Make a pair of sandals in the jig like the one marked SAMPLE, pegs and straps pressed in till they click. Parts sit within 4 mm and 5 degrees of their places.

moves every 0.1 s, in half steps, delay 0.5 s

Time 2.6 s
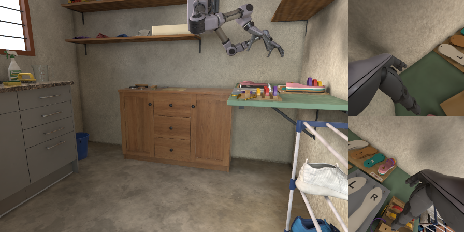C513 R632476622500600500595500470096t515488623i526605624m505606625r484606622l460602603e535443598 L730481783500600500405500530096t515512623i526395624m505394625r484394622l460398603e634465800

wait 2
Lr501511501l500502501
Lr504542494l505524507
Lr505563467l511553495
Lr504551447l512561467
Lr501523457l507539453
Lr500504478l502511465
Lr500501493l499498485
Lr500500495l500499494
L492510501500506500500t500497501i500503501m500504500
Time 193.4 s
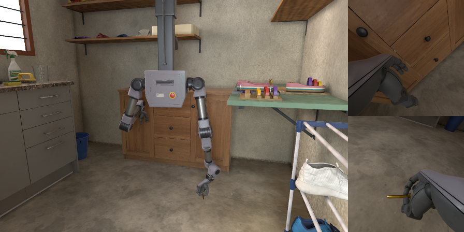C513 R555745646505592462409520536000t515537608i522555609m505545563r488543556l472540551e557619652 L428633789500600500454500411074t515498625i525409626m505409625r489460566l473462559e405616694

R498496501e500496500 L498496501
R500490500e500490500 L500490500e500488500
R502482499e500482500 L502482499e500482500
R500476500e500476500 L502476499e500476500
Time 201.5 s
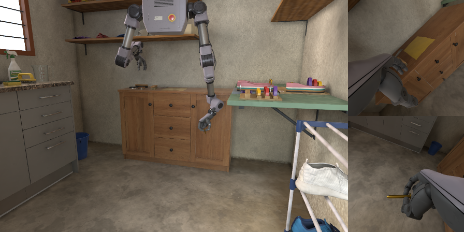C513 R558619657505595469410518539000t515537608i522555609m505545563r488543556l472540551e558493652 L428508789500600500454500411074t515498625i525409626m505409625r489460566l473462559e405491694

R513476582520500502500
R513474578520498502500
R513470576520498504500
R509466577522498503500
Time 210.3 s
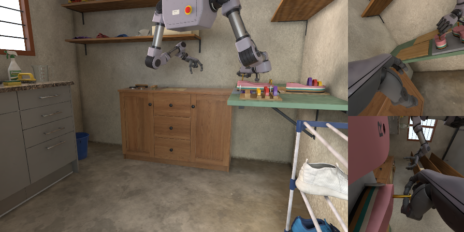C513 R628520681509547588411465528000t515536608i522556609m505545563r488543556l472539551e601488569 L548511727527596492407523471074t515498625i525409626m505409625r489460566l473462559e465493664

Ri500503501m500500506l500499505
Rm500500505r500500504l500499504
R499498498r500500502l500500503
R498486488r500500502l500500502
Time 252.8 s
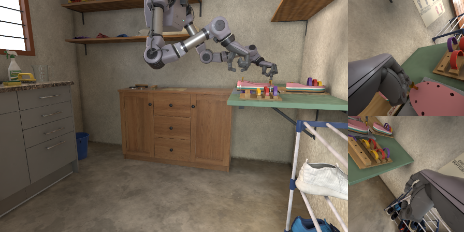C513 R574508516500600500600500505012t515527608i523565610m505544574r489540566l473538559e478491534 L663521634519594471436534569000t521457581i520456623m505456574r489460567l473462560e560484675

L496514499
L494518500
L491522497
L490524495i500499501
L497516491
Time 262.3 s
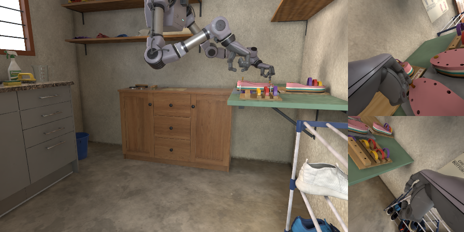C513 R574508516500600500600500505012t515527608i523565610m505544574r489540566l473538559e478491534 L672525666520593470436536568000t521456580i520452625m505456574r489460567l473462560e570473693

L499522503i500503499
L494522506
L491522509
L487522506i500502499
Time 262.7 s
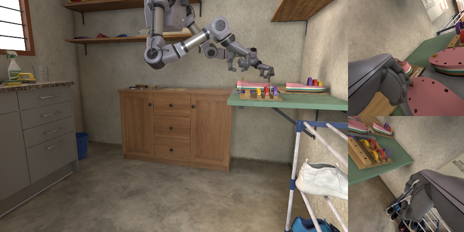C513 R574508516500600500600500505012t515527608i523565610m505544574r489540566l473538559e478491534 L672526666519594470436535568000t521456580i520455624m505456574r489460567l473462560e570474693

L488522502i500502499
L489522497i500502499
L490524495i500503499
L494526494
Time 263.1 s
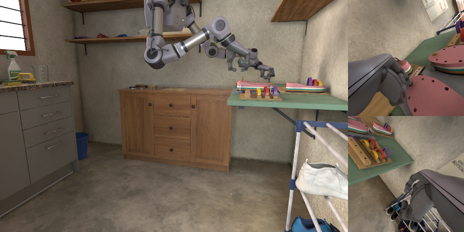C513 R574508516500600500600500505012t515527608i523565610m505544574r489540566l473538559e478491534 L672528666519594470436535568000t521456580i520455624m505456574r489460567l473462560e571473692

L496528495
L496530499
L496530506
hold
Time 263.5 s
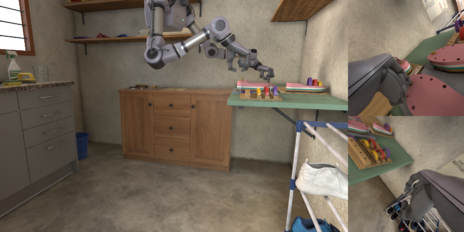C513 R574508516500600500600500505012t515527608i523565610m505544574r489540566l473538559e478491534 L672529666520594471436535568000t521456580i520455624m505456574r489460567l473462560e570473692

Li500499501
Li500498501
hold
L495526504i500497501
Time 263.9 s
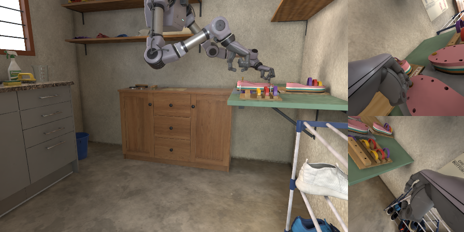C513 R574508516500600500600500505012t515527608i523565610m505544574r489540566l473538559e478491534 L673529665519593470436535568000t521457580i520458623m505456574r489460567l473462560e572472691

L495510504i500496501
L496486501i501494502
L500452500i500496502
L498426501i500497501
L472430509
L439452520
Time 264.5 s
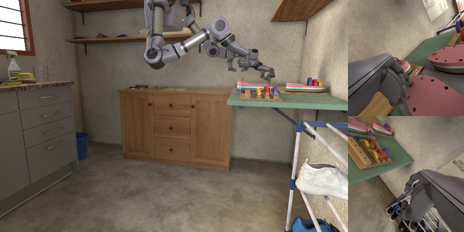C513 R574508516500600500600500505012t515527608i523565610m505544574r489540566l473538559e478491534 L672529666518594470436534569000t521457581i520456623m505456574r489460567l473462560e572472692

L416478526
L408496528i500501500
L405502530
L406502529
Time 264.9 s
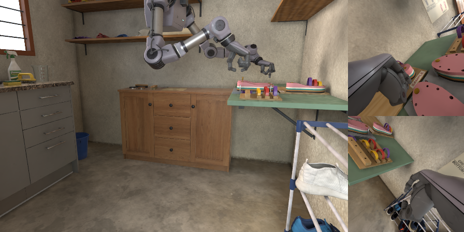C513 R574508516500600500600500505012t515527608i523565610m505544574r489540566l473538559e478491534 L670516667519594471436534569000t521456580i520453625m505456574r489460567l473462560e566475697

L405502530
L408502528
L429508520
L452514514
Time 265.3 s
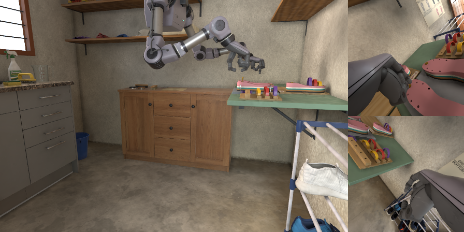C513 R574508516500600500600500505012t515527608i523565610m505544574r489540566l473538559e478491534 L651513673519594472436534569000t521456580i520453625m505456574r489460567l473462560e548476716

L477512506
hold
hold
hold
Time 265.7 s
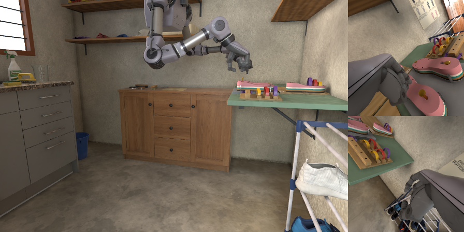C513 R574508516500600500600500505012t515527608i523565610m505544574r489540566l473538559e478491534 L633513678519594472436534569000t521456580i520453624m505456574r489460567l473462560e535468732

hold
L499506503
L497512503
L495514504
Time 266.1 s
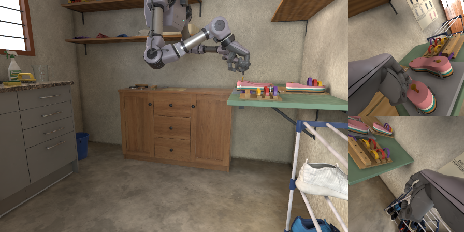C513 R574508516500600500600500505012t515527608i523565610m505544574r489540566l473538559e478491534 L629515679519594471436534569000t521456580i520453624m505456574r489460567l473462560e530463737

L497514503
L496514501
L497514499
L499514496
L501518496
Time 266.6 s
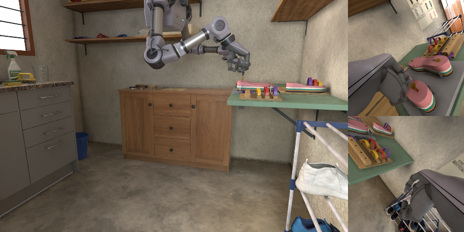C513 R574508516500600500600500505012t515527608i523565610m505544574r489540566l473538559e478491534 L629516679519594471436534569000t521456580i520453624m505456574r489460567l473462560e530463737

L502520499
L503518503i500499500
L501516508
L497518509i500498501
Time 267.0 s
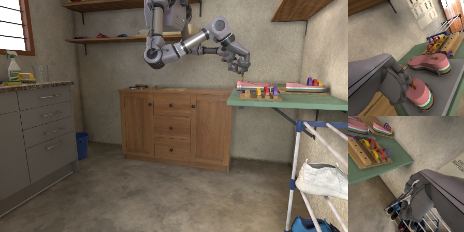C513 R574508516500600500600500505012t515527608i523565610m505544574r489540566l473538559e478491534 L628519680519594471436534569000t521456580i520453624m505456574r489460567l473462560e529464736

L492518509
L491518503i500497501
L491518499
L494516494
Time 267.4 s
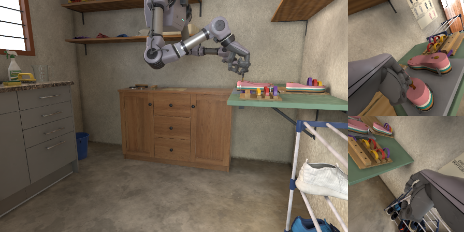C513 R574508516500600500600500505012t515527608i523565610m505544574r489540566l473538559e478491534 L629520679519594470436534569000t521456580i520455624m505456574r489460567l473462560e530466734

L498516494
L501518496
L502518499
L503516503i500497501
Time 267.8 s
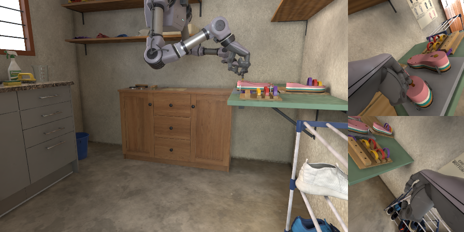C513 R574508516500600500600500505012t515527608i523565610m505544574r489540566l473538559e478491534 L628521680519594470436535569000t521456580i520452625m505456574r489460567l473462560e529466735

L503514503
hold
Li500496501
hold
